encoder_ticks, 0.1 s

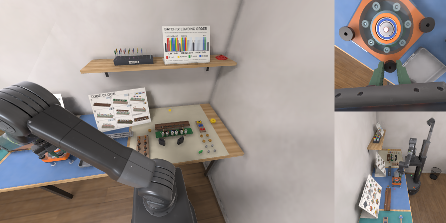R joints -70 53 65 0 61 26, 326 552 114, 0 0 -100, 70 -72 0, 25. Torso joints 495. Base. Head -9 41. Camera -86 -9 723, 74 -11 -66, -15 -99 0
1248,2649,2792,2049,2747,2347,25,495,0,0,2048,1951,2519

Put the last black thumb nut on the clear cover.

1248,2651,2793,2049,2745,2346,1,495,0,0,2048,1951,2519
